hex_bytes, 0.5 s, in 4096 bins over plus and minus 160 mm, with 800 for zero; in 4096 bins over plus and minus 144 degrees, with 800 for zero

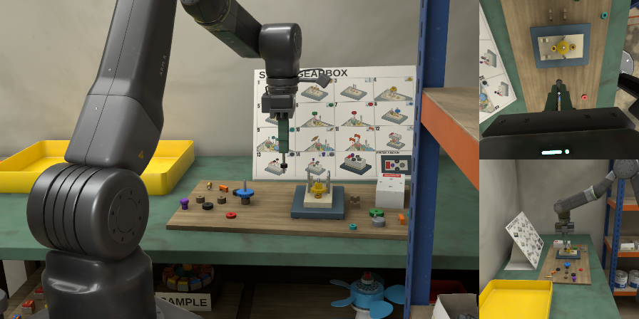R 82 326 1135, -1 100 -3, -15 -3 -99, 4. Base. Camera 467, -1 30 96, 100 4 0

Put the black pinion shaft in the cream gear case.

B6A7BB8C87F87FE80EFEE800800800
